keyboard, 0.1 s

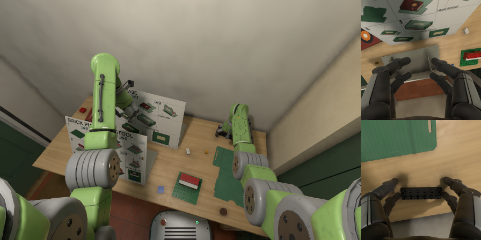R 284 848 465, 0 100 0, -89 0 45, 91, tips 18 -54 146, 18 53 146, -18 54 147, -18 -54 147. L -237 558 416, 0 100 0, 87 0 -49, 41, tips 19 28 146, 18 -29 147, -18 -28 146, -18 28 146. Base. Head 0 55. Camera 864, 0 82 57, 100 0 0

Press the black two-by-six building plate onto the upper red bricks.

L> x1
